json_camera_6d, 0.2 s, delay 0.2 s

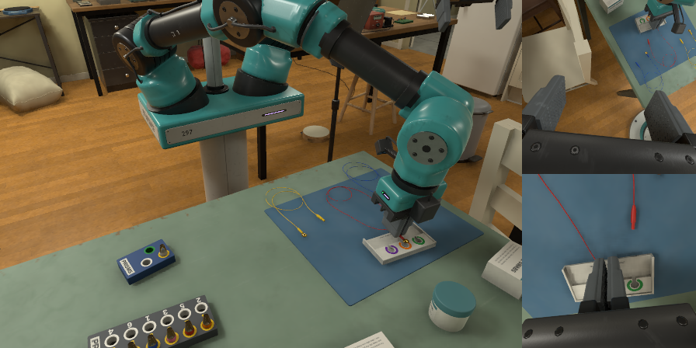R 232 86 627, -4 75 66, 92 -23 31, 3. L 410 -297 700, -3 99 -13, -99 -1 15, 94. Camera 1251, -2 -84 -55
{"right": {"position": [0.232, 0.086, 0.627], "rotation": [-0.381, -0.626, 0.680, 0.924, -0.225, 0.310], "gripper": 0.003}, "left": {"position": [0.410, -0.297, 0.700], "rotation": [-0.147, -0.135, -0.980, -0.989, -0.012, 0.150], "gripper": 0.094}}

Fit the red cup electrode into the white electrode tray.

{"right": {"position": [0.232, 0.089, 0.628], "rotation": [-0.387, -0.619, 0.683, 0.921, -0.227, 0.316], "gripper": 0.000}, "left": {"position": [0.410, -0.297, 0.700], "rotation": [-0.147, -0.135, -0.980, -0.989, -0.012, 0.150], "gripper": 0.094}}
